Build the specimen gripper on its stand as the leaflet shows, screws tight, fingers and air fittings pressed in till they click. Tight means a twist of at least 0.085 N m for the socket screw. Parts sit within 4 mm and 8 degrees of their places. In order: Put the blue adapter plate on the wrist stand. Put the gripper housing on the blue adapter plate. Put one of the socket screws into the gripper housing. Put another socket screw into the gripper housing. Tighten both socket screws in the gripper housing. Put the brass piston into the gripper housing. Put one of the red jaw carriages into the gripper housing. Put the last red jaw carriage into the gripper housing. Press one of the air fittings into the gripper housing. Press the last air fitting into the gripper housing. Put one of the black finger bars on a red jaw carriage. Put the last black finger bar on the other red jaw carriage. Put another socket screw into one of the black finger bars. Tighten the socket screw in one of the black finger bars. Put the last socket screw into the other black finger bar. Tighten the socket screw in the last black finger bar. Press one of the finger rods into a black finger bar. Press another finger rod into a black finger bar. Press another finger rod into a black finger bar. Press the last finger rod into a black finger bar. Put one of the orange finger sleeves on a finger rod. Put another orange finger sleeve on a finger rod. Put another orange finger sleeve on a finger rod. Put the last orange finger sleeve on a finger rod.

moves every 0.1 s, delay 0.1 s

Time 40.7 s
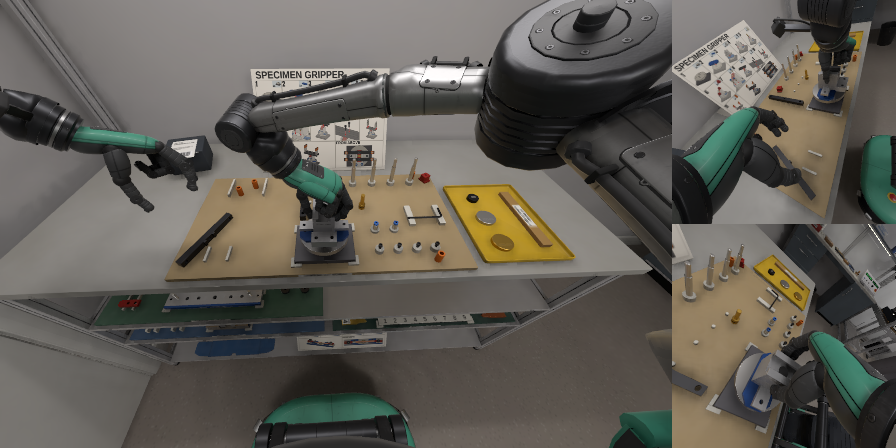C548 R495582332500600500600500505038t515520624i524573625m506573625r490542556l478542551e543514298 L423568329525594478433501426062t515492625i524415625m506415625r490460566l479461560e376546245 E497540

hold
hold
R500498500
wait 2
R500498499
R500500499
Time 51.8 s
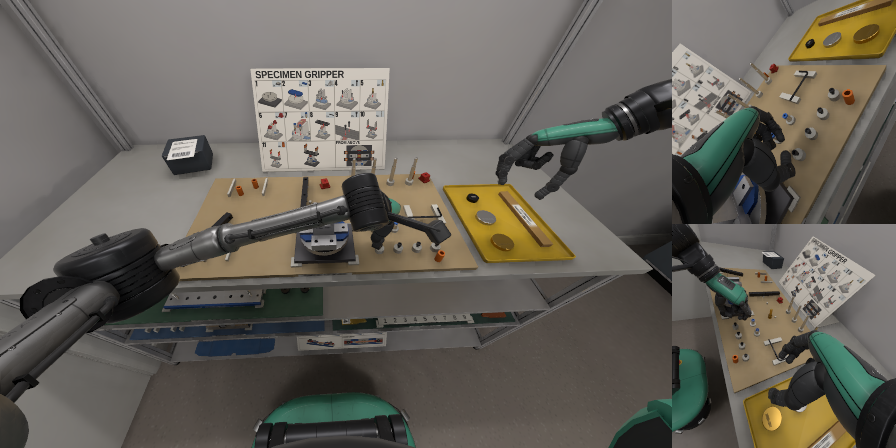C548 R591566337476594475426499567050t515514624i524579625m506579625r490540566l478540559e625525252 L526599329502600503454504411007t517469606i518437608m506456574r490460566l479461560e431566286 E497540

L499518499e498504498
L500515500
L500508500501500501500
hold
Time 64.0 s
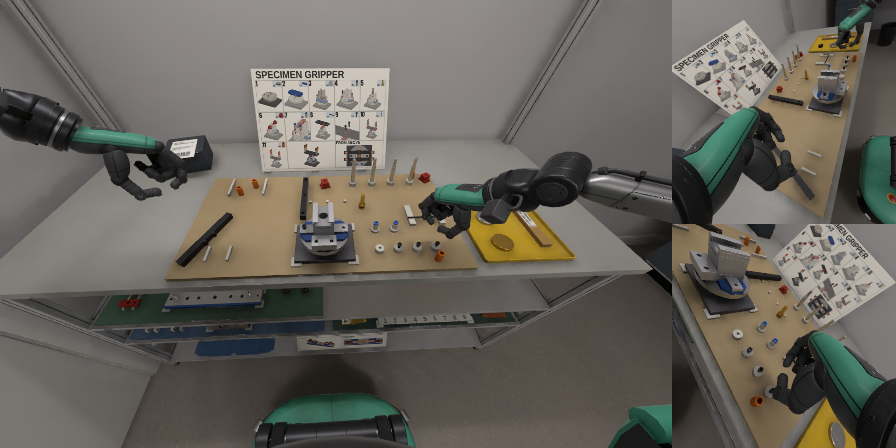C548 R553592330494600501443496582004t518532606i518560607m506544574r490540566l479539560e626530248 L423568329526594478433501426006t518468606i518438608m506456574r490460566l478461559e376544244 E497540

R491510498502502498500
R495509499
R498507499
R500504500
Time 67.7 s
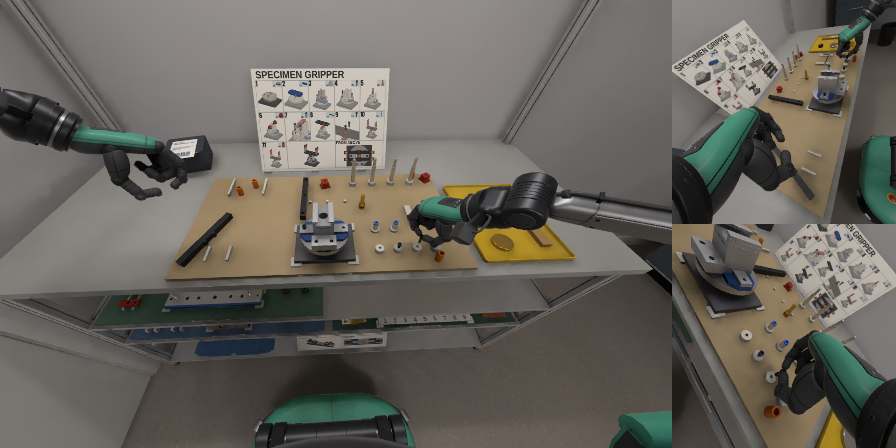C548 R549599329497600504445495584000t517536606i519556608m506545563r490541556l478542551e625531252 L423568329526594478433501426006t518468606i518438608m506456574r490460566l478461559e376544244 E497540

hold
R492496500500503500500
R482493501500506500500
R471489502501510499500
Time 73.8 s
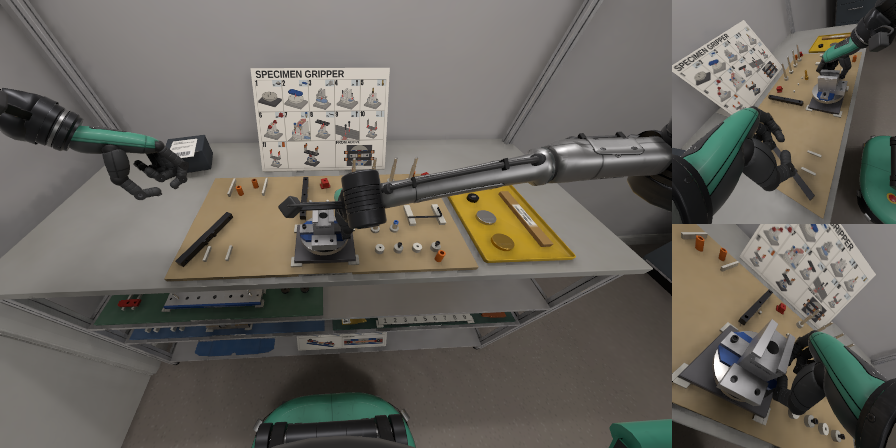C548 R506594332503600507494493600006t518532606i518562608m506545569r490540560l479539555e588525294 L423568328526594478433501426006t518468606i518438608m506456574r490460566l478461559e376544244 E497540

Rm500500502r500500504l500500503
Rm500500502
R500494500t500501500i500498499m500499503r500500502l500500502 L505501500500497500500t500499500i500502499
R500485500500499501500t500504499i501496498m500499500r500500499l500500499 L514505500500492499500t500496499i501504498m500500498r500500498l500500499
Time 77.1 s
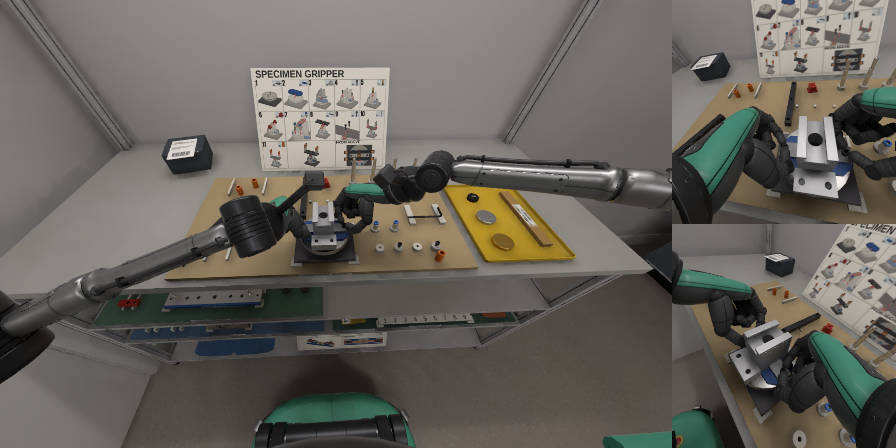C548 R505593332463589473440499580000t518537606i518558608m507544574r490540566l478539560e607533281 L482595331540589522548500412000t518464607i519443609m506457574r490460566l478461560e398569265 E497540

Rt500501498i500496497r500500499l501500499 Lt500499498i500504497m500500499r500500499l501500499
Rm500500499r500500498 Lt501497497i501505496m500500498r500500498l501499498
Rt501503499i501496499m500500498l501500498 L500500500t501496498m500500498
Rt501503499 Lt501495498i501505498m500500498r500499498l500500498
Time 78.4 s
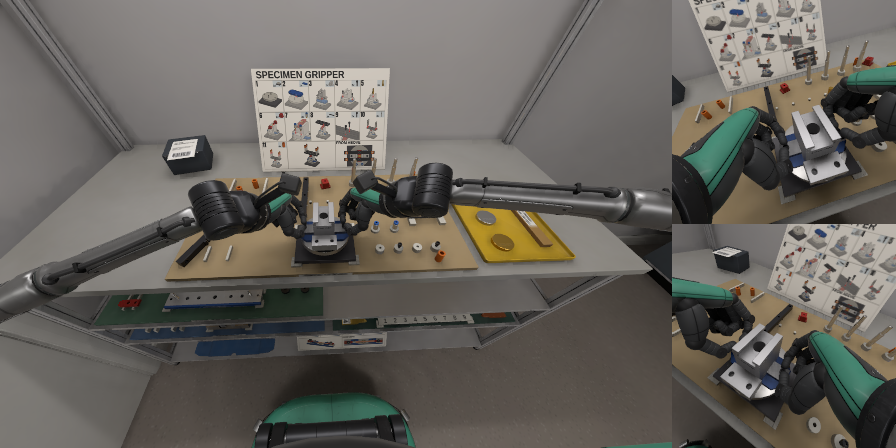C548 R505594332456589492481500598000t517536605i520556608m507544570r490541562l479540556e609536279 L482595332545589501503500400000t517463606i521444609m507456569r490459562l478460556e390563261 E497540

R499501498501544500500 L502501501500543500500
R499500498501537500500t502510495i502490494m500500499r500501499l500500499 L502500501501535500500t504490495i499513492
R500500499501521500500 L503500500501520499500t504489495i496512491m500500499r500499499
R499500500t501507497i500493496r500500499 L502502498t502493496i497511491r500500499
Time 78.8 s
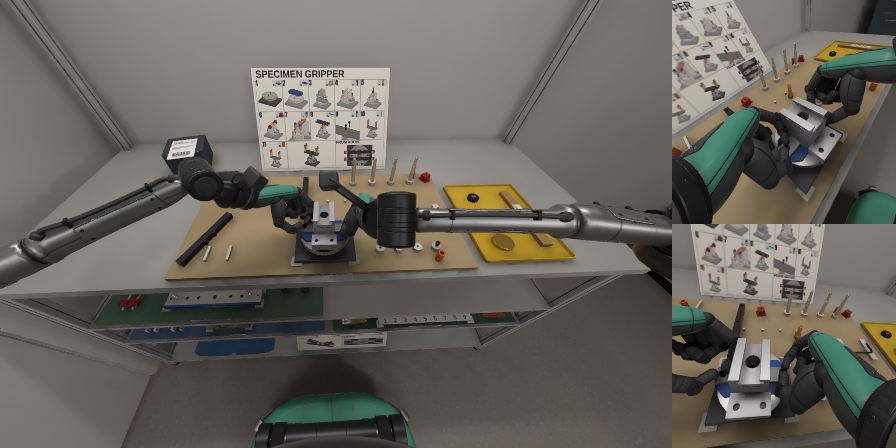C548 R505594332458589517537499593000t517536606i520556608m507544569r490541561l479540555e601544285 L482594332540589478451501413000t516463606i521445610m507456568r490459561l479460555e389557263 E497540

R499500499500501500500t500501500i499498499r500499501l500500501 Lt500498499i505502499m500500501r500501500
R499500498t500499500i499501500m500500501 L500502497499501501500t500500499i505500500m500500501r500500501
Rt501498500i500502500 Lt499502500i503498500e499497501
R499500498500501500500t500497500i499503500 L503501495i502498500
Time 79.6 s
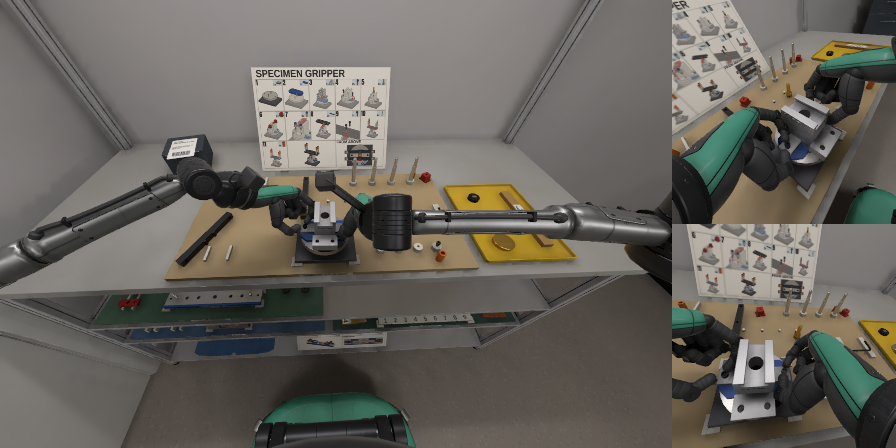C548 R505594331458589515532499595003t517533606i518560608m507544569r490540562l478540556e600545285 L482595331541589480455500411003t517467606i524441608m507457570r491459562l479460556e389557262 E497540

R502500502499455500500r500500501l500500501 L502500497500456501500i497497500r500501501l500500501e509528489
R501499503500456501500m500500502 L500499499501455500500t501500500i498501500m500500502r499500502l500500502
R500499503500462501500m500500501r500500501e505482497 L498499500501460500500i498502500
R500498504500468501500 L499498500501466500500m500500502r500500502
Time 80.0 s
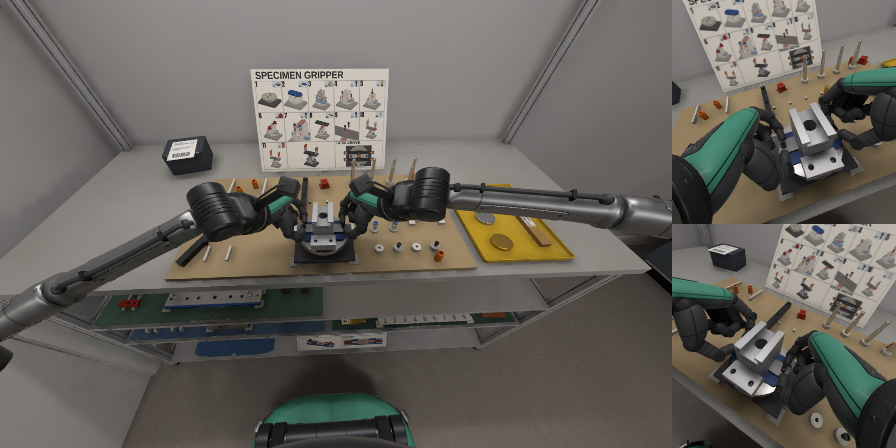C548 R505595331457589486470500595004t517534606i518562608m507544571r490540563l478540557e609539279 L482596331545589506515500401005t517467606i520437608m507457573r490459564l479460558e392568258 E497540

R500497504500471501500t500501501i500497500m499500503r500500503l501499503 L500499499500470500500t500498500i498502499l500501501
R500498503500481502500t500504501i500495500 L500499500500480500500t500496500i499505500
R499499502i500495500
Ri501494499m500500501 Li500505500
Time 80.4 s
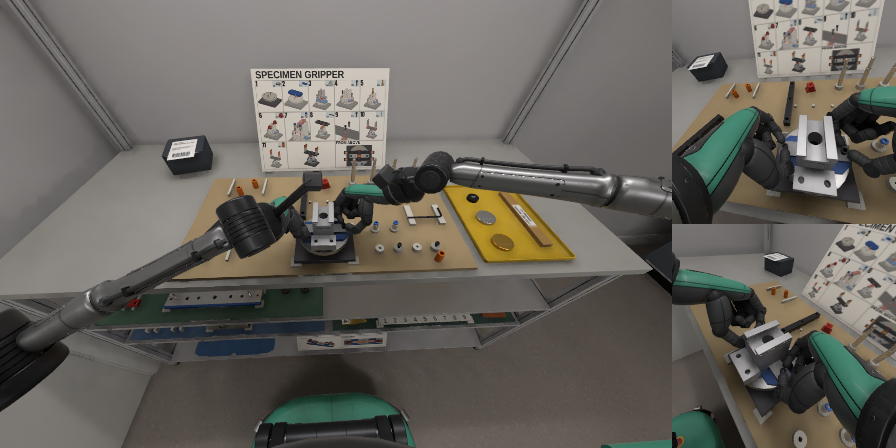C548 R505594332463589473440499580000t517536606i518558608m506543574r490540566l479539560e607536280 L482595331540589521547500412001t517464606i518441608m507457574r490460566l478461559e400575262 E497540

Rt501497500i501494500 L499500500t500498500i501505500
R499500500500501500500i500499499 Li500501500
Rt501503497i501496497m500500499r500500499l500500499 L500500500500501500500t501499499i501503498
Ri501496496m500500498r500500498l500501498 Lt501498498i501504497m500500499r500500499l501499499
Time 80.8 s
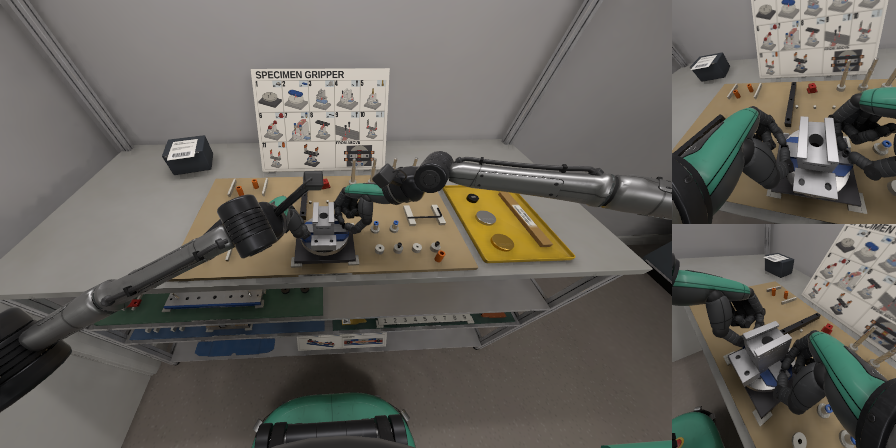C548 R504594332463589473440499580000t518534607i519555608m506543574r490540566l479539560e607536281 L482595332540589522548500412000t518463607i519444609m507457574r490460566l478461559e401575262 E497540

R501500499500502499500t500506498i501494497m500500497r500500497 L500500500500502500500t500497498i501505498m500500498r500500498
R501500498500512499500t500506498l500501498 L500500501500511500500l500499498
R502500498500523499500i501493496m500500498l500500498e507504493 L500500501500523501500t500496498i501506498m500500498r500500498
R501501497500529500500t501507497i502492495r499500499e506518492 L500501501500529501500t501495497i501506497
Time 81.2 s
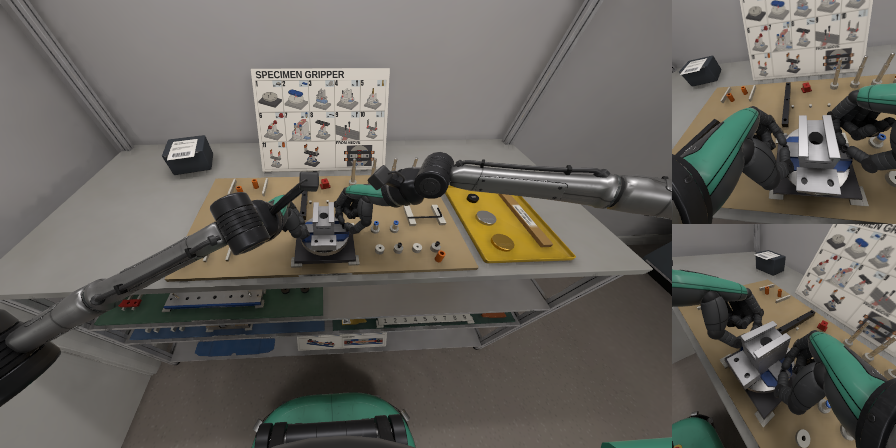C548 R505594332461589478450500587000t517536606i519556608m506543571r491540563l479540557e607535280 L482595332542589516536500407000t518464606i519445608m507457572r490460564l479460558e399574261 E497540

R501502497500536500500i502491495m500500498r499501499e502529494 L501501501500536500500t501494497i501507497m500500498r500500498l500500499
R501501497501543500500 L501501501500543500500
R500500497501546500500t502507497i501489494r500501499l500500499 L501501502500545500500t500493497i501508496
R500500497501545500500 L501501502500543499500
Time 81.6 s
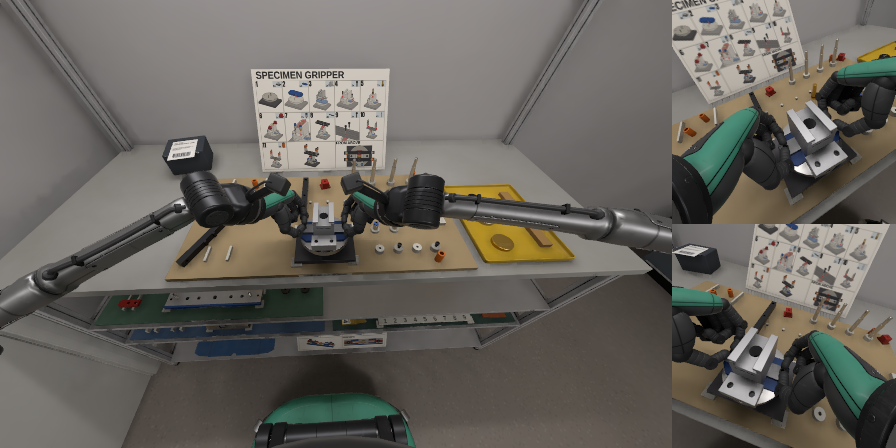C548 R505594332455589502504500600000t518536605i520555608m506543569r490541562l478540556e608544279 L482595332544590491481500402000t518463606i519444608m507457570r490460562l478460556e391566259 E497540

R499500498501530500500t501509496i501489493r500500499 L501500501501530499500t500492496i501509495m500500499l501500499
R499500499501513500500t501508496i502490494m500501499 L501500500501513499500i501508495r500499499
R499500499t500504498i498496497m500500499 L500501498t500497498i501504498l500500499
R499500498t501500500i494502500m500500501 L500501497t500501500i501500500m500500501r500500501l499500501
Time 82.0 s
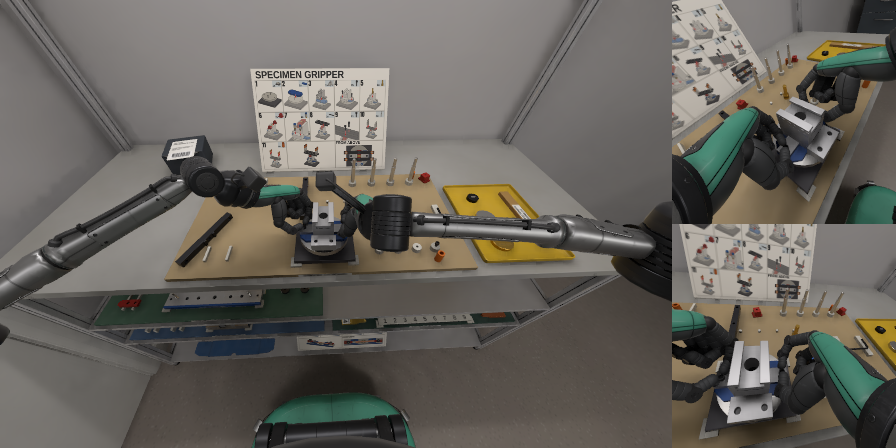C548 R505594332458589519539499592000t517536606i526553608m506544568r490541561l478540555e599550284 L482595332539589477448501415000t518464606i519445608m507456569r491459561l479460556e392563262 E497540

R499500498t501498500i496503500m500499501r500500501 Li500499500r500501501
Rt500497500i499502500 L500501497500501500500t500503500i500498500l500500501
R499500498500501500500t500496500i499503500 Lt500503500i500498500
R499500499500500500500i499503500 L500501499499499501500t500503500i500498500
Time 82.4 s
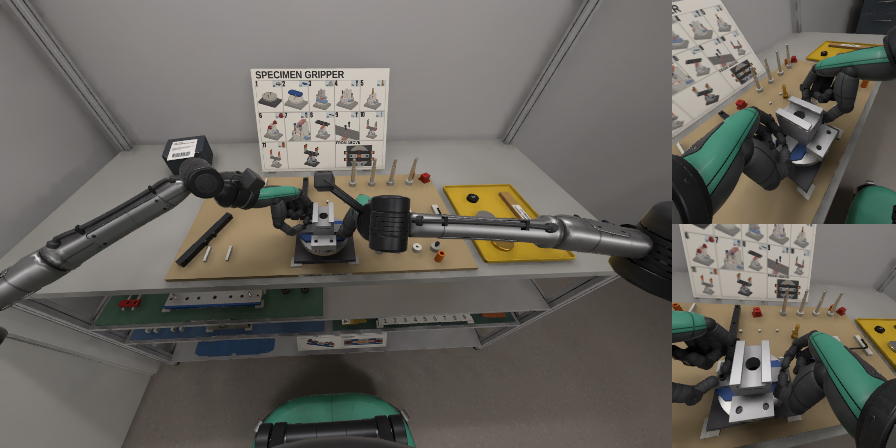C548 R505594332459589519539499592001t518534606i520557608m506543569r490541562l478540555e599550285 L482595331539589477447501415001t518465606i519442608m507457570r491460562l478460557e392563262 E497540

R500500501500485500500t500499500i499503500e514491492 L500501498499485501500t500501500i500498500
R501500502499467500500t500501500 L500501497500468500500e495509486
R502500501499457500500i500502500m500500501l500500501 L500499496500458500500
R502499502500454500500i500501500m500500503r500500502l500500502 L500498497500455500500
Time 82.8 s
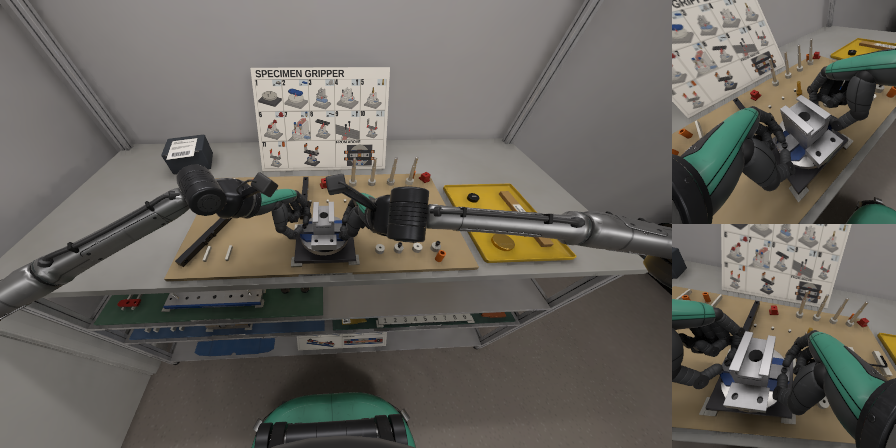C548 R504594331456590504509500600003t518533606i518560608m506543569r490541562l478540555e604547281 L482596331544589489476499403004t518467606i519439608m507456570r491460562l478460557e390565259 E497540

R501498503500458501500e511478493 L501498499501458500500
R500498504500464502500l501500502 L501499499501463499500i500501499
R500497504500468501500t500500501i500499500m500501503r500499503l501499503 L500499499501467500500t499500501m500500503r500500502l501501502
R499498503500477501500t500504501i500494500 L500500500500476500500t500496501i500505500m500500504r499500504l501501503
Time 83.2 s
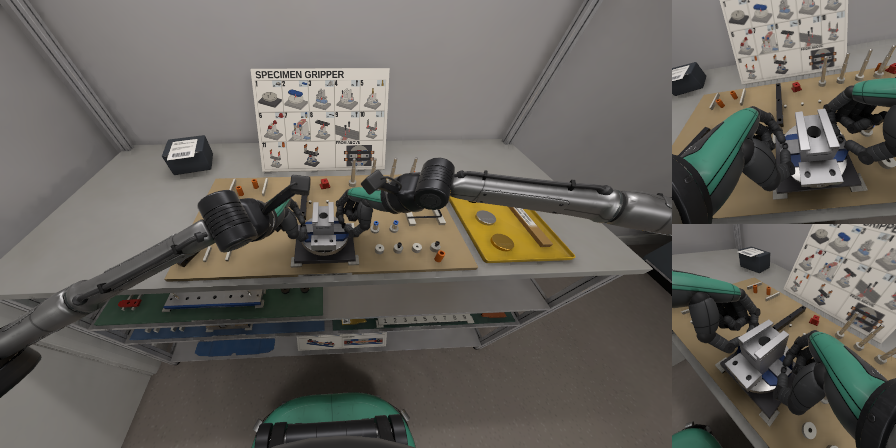C548 R505594331460589479453500588004t518533606i519561608m506543572r490541564l478539558e609539278 L482595331543589515534500406004t518467606i519440608m507457570r491460562l478460557e396573259 E497540

R499497503501489502500 L500499501
Ri500494500 L499500501t500496500i500505500r500500502
R499500500500500500500t500497499 L500500501500500501500t500502500i500505500
Rt501507495i502491494m500500498r500500498l500501498 Lt500502499i500501499
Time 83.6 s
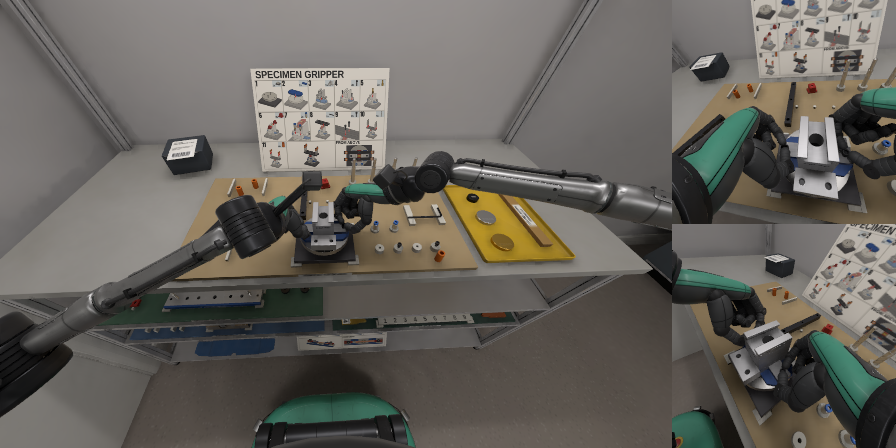C548 R504594332463589473440499580000t518536607i518556609m506544574r490540566l479539560e607539280 L482595332540589522548500412000t518464607i519444608m507457574r490460566l479461560e401576262 E497540

R500500500500501500500t502517489i504483487m500500497r500500497l501500497 L500500500t500498497i500503497m500500499r500500499l500500499
Rt503523485i505479482m500500497r500500497l501500497 Lt501495498i501504498m500500498r500499498l500500498
R500500499500501500500t502519488i504482486m500500497r500500497l501501497 L500500499500501500500t500495499
R501500499500509499500t501514491i503485489m500500497r500500497l501501497 L500500500500509500500m500500498r500500498
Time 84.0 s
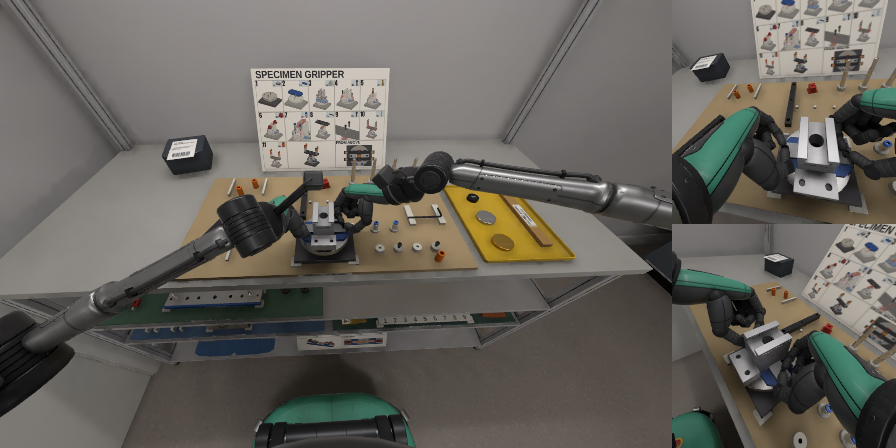C548 R504594332463589474441499580000t518536606i519556609m506544571r490540563l479539557e607539280 L482595332540589522547500412000t518464606i519445608m507456573r490459565l479461558e401576262 E497540

R501501498500521499500t500509494i502489492m500500497r500500497e506505493 L501501501500522500500t500495497i501505497l500499499
R501501498500529500500t501513492i503486490m500500497r500500497l500500498e506517491 L501501501500530500500t501494497i501506497m500500498r500500498l500499498
R501501497500537500500t502515491i502484488m500500497l500500498e501528493 L501501501500537501500i501507496
R501501497500543500500t503517489i502482486m500500497r500501497l500500498 L501502502500543501500t501493497i501508496
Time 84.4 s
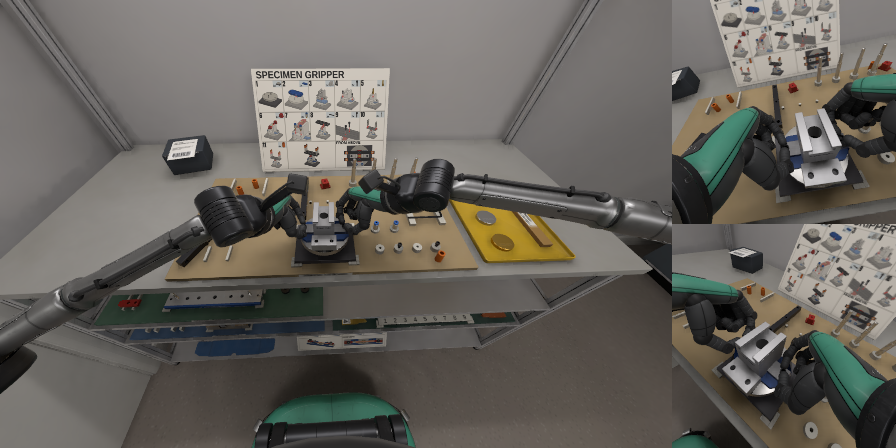C548 R505594332457589486469500595000t517536605i520556609m506544567r490540560l479540554e609542278 L482595332544589507516500401000t518464606i519445608m507456570r490459563l478460556e395572259 E497540

R501501497501547500500t503520487i504480484m500500497l500501498 L501501502500546500500m500500499
R501500497501546500500t503522485i505478482 L501501502500545499500t501492496i502509495r500500499
R500499498501532501500m500501498r500501499 L501501501500531499500t501492496i502510495
R500500499500514500500t502519488i504481485 L501500500501513499500i501509495
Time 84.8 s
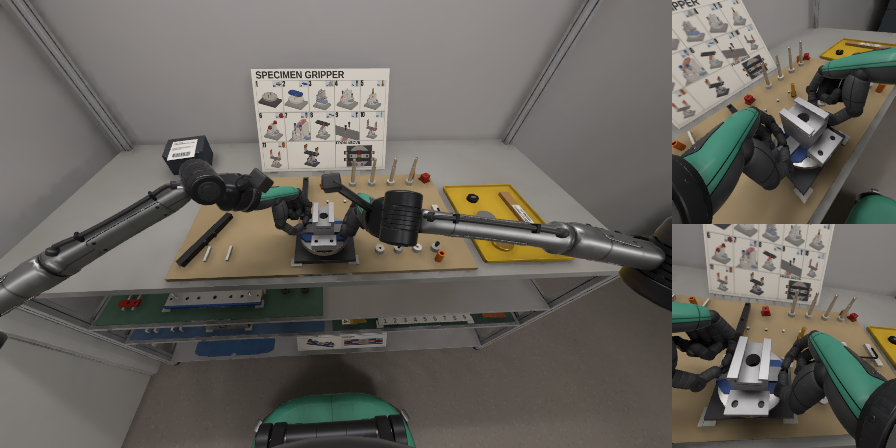C548 R505594332458589516533499594000t518536606i519556608m506544564r490541557l479541552e602553281 L482595332540589479453500412000t518464606i520445608m507456569r490459562l478460556e392564261 E497540

R500500499t501509496i502491495m500501500 L501500498t500497499i500504498
R500500498t500499500i500501500m500499501r500499500 L500501497500501500500t501500500i500499500r500500501
R499500498500500500500 Lt500501500i500499500
Rt500497500i500502500 Lt500503500i500498500
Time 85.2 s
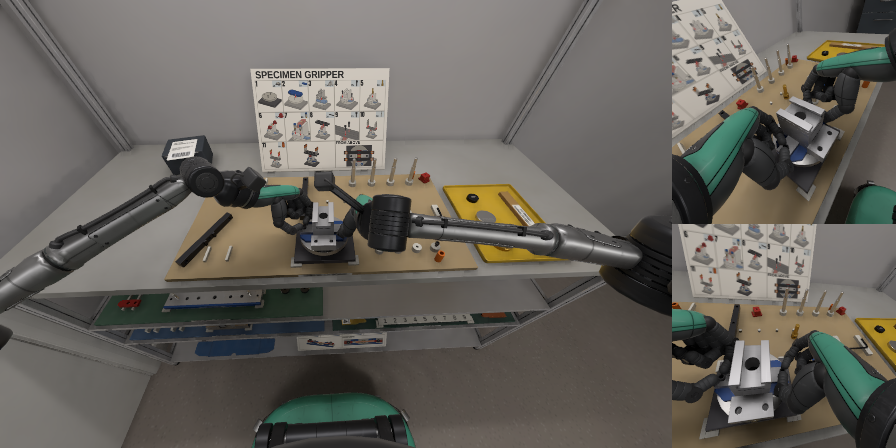C548 R505594332459589518539499592000t518536606i519556609m506544564r490541557l479541551e599554283 L482595332539589477448501415000t518463606i519444608m507456569r490459562l478460556e392564262 E497540

Rt500497500i500503500 Lt500504500i500498500
Rt500497500i500503500 Li500497500
Rt500499500i499502499 Lt500501500
hold
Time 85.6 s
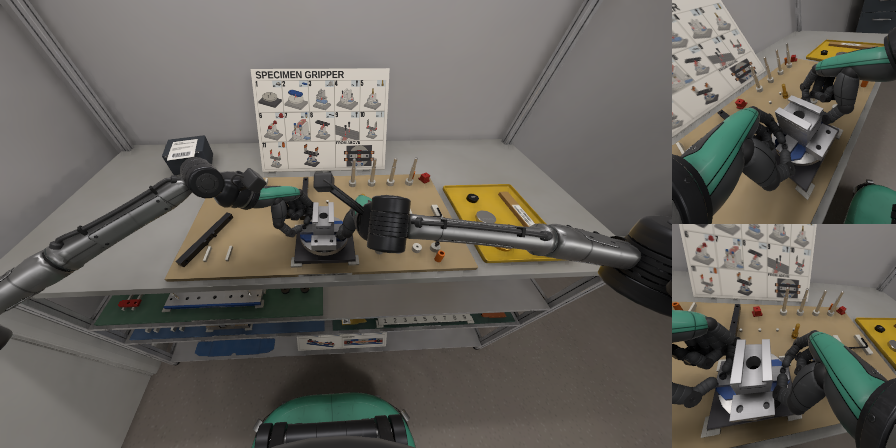C548 R505594332459589518539499592004t518533606i519560609m506544564r490541557l479541551e599555283 L482595331539589477448500415004t518467606i519441608m507456569r490459562l478460556e392564262 E497540

R501499500500493500500i500502499m500500504r500500503l500498502 L499499500500493500500i500499500m500500501
R501500501500476500500i500501500m500500506r500499504l500499505 L498499498500476500500m500500503r500500502l500500502
R501500502499461500500m500500506r500500507l500499505e529481481 L499500496500462500500i499499500m500500504l500501502
R501499502499456501500t499500500m500500506 L500499496500456500500r500500502l501501502
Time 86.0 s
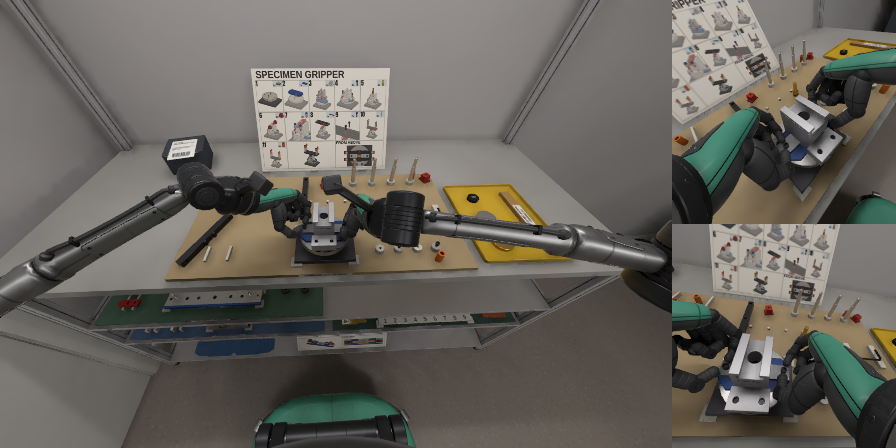C548 R505595331456590508517500599004t518533606i518561608m506543569r491540560l478539555e603553281 L482596331543589486469500405004t518467606i519440608m507457571r491460563l478460557e391564260 E497540

R501498502500456501500l500500502e515477491 L501499498500456500500r500500502
R501498503500459501500r500500502l500500502 L501499499501459500500l500500501
R501498504500463501500 L501499499501463500500l500500501
R499498504500472502500t500504501m500500501l501500502 L500499499500471500500t500496501i501505500m499500501l500500501
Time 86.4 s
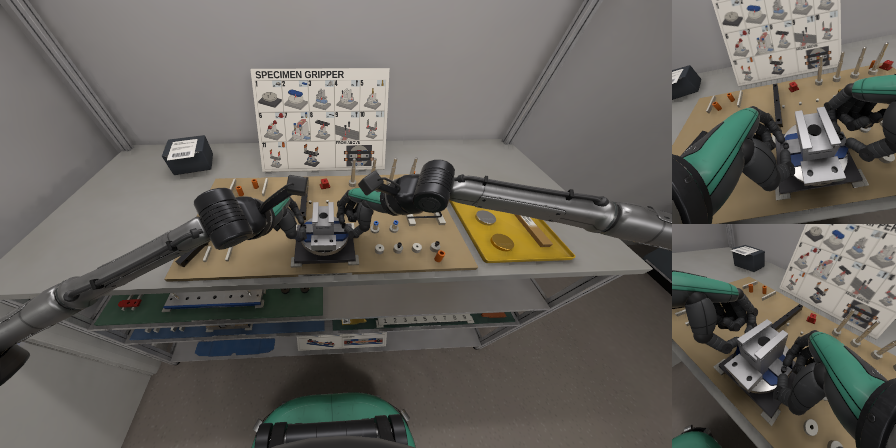C548 R505594331460589480456501590004t517533606i518561608m506543574r491540565l478539558e609544277 L482595331543589514530500405004t518467606i518439608m507457573r491460565l479461559e394570259 E497540

R498498503501486502500 L500499500500485500500
Rt500504500 L500500502t500496500i501505499
R499499500500500500500 Li501505500
Rt501502497i501495497m500500499l500500499 Lt500503500i500505500
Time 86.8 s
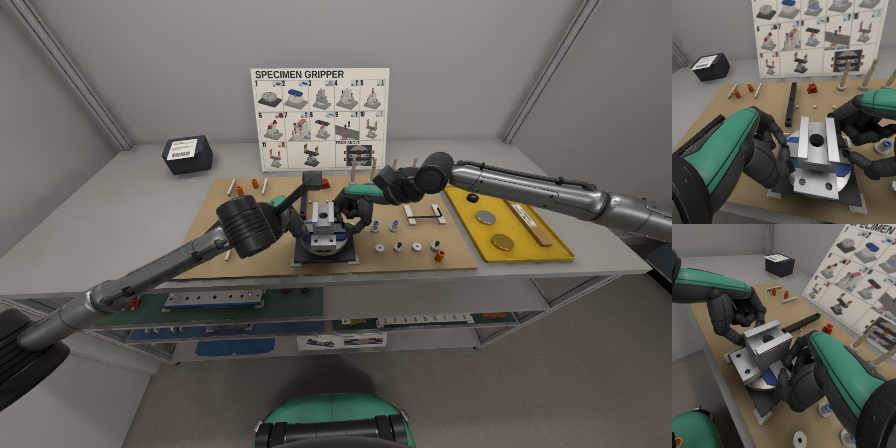C548 R504594332463589474440499580001t517537607i518561608m506543574r491540566l479539560e607544279 L482595332540589522548500412000t517464607i519444608m506457574r491460566l479461559e401575262 E497540

Rt502510493i502487493m500500497r499500498l500500498 Lt500501499i500501499
Rt503518488i504481488r500500497l500500497 L500501500500501500500t501491494i501508494m500500498r499500499l500500499
R500500500500501500500t503520487i504483489m500500497r500500497 Lt502481489i503515488m500500497r500500497l501500497
R500500500500507500500t503522486i504481488m500500497r500500497l501500497 L499500500500507500500t502482490m500500497r500500497
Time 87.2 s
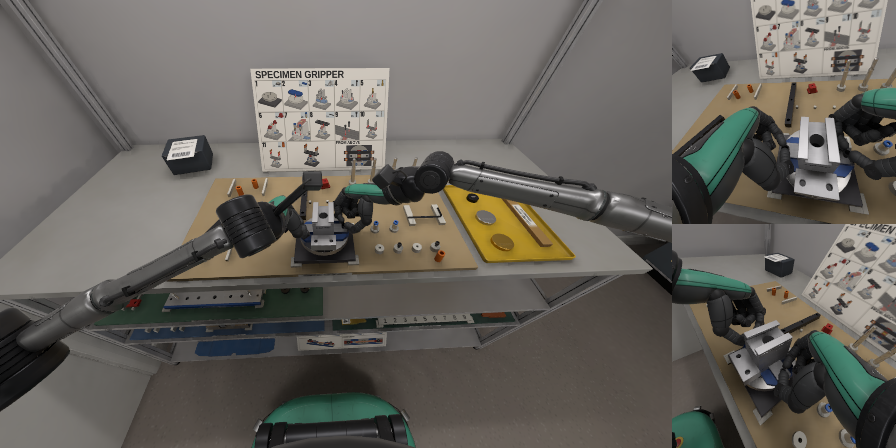C548 R504594332463589473440499580000t518537606i519557606m507543571r490540563l479539557e607544279 L482595332540589522547500412000t518465606i519446608m506457573r490460565l479461559e400575262 E497540

R500501499499520500500t503523484i504480486m500500497r500500497e505504494 L500500501499520501500t503481489i504517488m500500497r500500497l501499497
R500502498499531500500i505480486m500500497r500500497l501501498e505516491 L500501501500531501500t503481488i504518487m500500497r500500497l500500498
R500502497500538499500t503524483i504479485m500500497r500500497l500500498e499528492 L500501501500539500500t503480487i504519486m500500497r500500497l500500498
R500502497500544499500 L500502501499544500500m500500497r500500497l500500498
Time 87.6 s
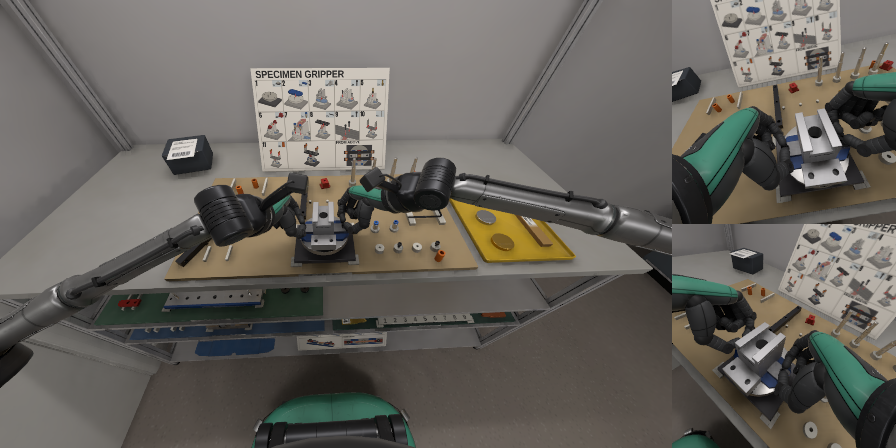C548 R505593332456589486469500595000t518537606i519556607m507543568r491540560l479540554e609546277 L482595332544590507515500401000t518464606i519445608m506456569r490460561l479461555e395571260 E497540

R500502497500546500500m500500497r500501498l500500498 L500502501499545500500
R500502498501545500500 L501501501500544499500t503479486i505521485m500500497r500499498l500499498
R500501498501533500500 L501501500501531499500
R500501500500515500500t503522484i504481485m500501499r499501499l500501499 L500501499501514499500t503480486i505520485
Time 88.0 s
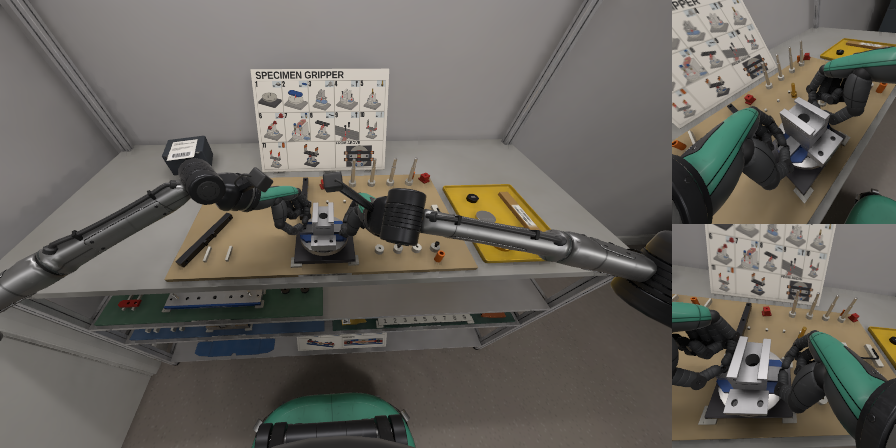C548 R505594332457589515532499595000t518537607i519556608m507543564r491541558l479540552e602557279 L482595332540589479454500411000t517464607i519445608m506456566r490459558l479460553e391563261 E497540

R499501500500504500500t501511494i501490494 Lt501490495i502510494
R499501499t500499500i501500500m500500501r500499500l500500501 L499501497t500501500i500500499m500500501r500501501l500501501
R499501498i500501500r501499501l500499501 Li500499500
Rt500498500i500502500 L499502497499501500500t500503500i500499500
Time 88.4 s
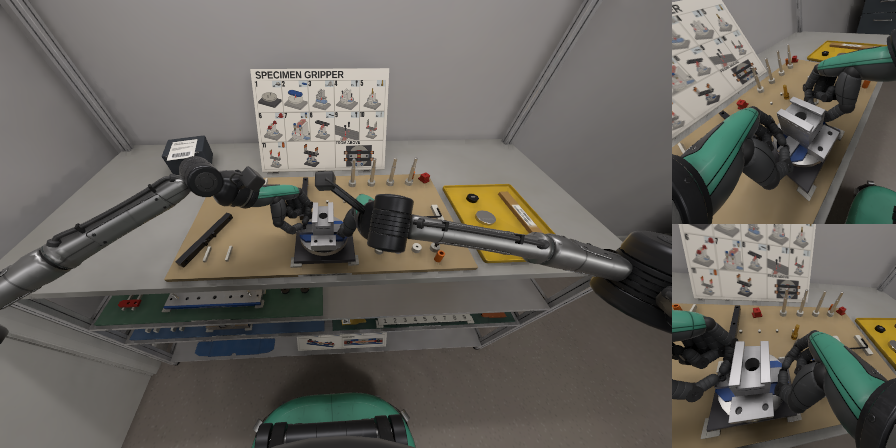C548 R505594332458589519539499592000t518537607i519556608m507544564r490541557l479540552e598559281 L482595332539589477448501415000t517463606i518444608m506456565r491460558l478460553e392563262 E497540

R499501499500501500500t500497500i500503500 Lt500504500i500498500m500500501
R500500499500500500500t500496500i500503500 Lt500505500i500497500
R500500501500487500500i500503500 L499501498500487501500t500502500
R501500502499469500500 L499501497500469501500i499498500e495510485
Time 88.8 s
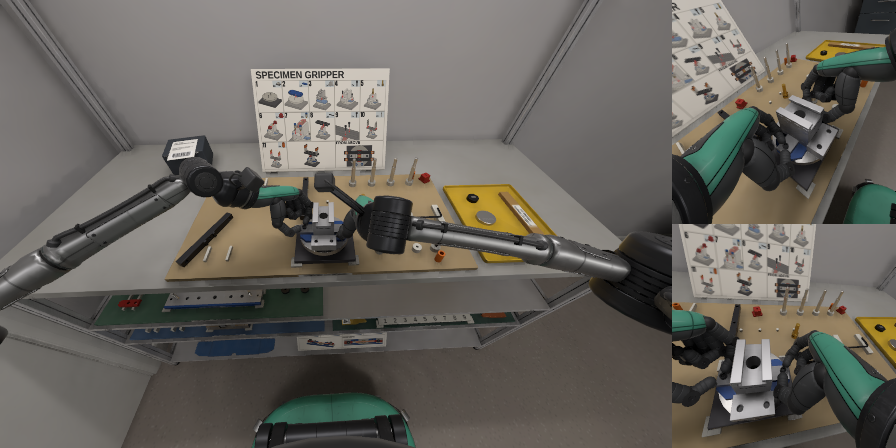C548 R504594331458589517537499593003t518534606i519560608m507544565r491540558l478540553e598560281 L482595331539589477449500414004t517468606i518441608m506456566r491460559l478461553e392563262 E497540

R502500502499457500500m500500502r500500502l501500502 L500500496500458500500
R502499502500453500500m500499505r499500504l501499502e523475487 L502499497500453500500
R501498503500455501500m500500506r499499503l500499505 L502498498501455500500
R500498504500460501500m500500505 L501498499501459500500i500501500
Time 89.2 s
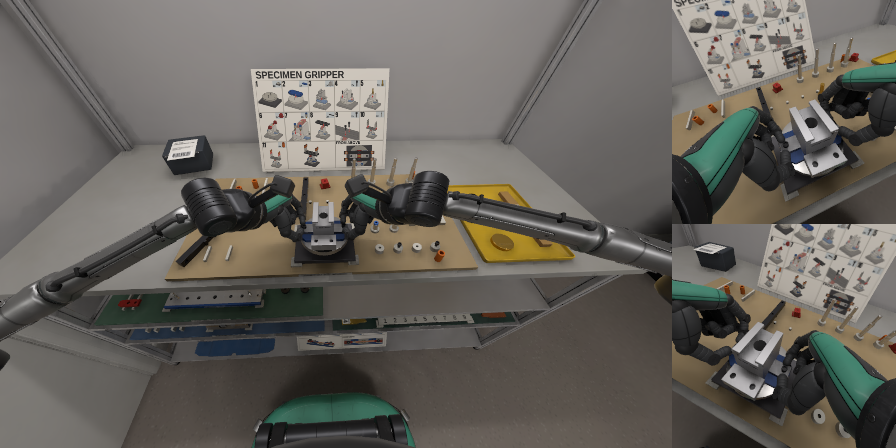C548 R504595331457590489476500597005t518533607i519562608m507543569r491540561l479539555e608552276 L482596331545589503508499400005t517468606i518439608m506456566r491460559l478461553e391568258 E497540

R500498504501465502500t500503500i500497500m500501505r500500505l500500504 L500499499501464500500t500497500i500504499m500500508r499500507l501500506
R499498503501479502500t500505500i500495500e495495507 L500499500501478500500t500495500i501506500
R499498502 L500500501
R499499501500499500500i500495500 Li501505500l500500502
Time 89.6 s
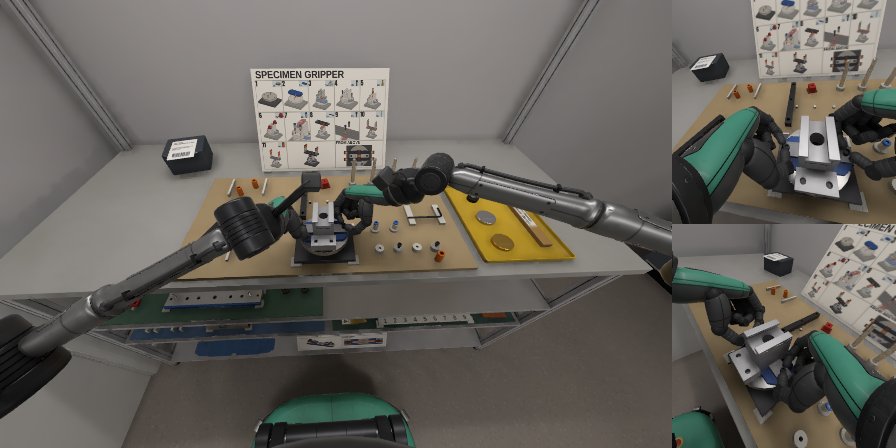C548 R504594332463589474440499580000t518536607i519558608m507544574r490540566l479539559e607548277 L482595331540589522548500412000t517464606i519444608m506457573r490460565l479461559e401577261 E497540

Rt499497500i500495500 L499500501t500502499i500501499
Rt500502497i501496497m500500499 L500500501t501493495i501509494m500500499r500500499l500500499
Rt502512492i503488492m500500497r500500498l500501498 Lt502483489i503516488m500500497r500500497l500500497
R500500499500501500500t503521486i504482485r500500497l501500497 L500499500500501500500t504477485i505520484l501500497
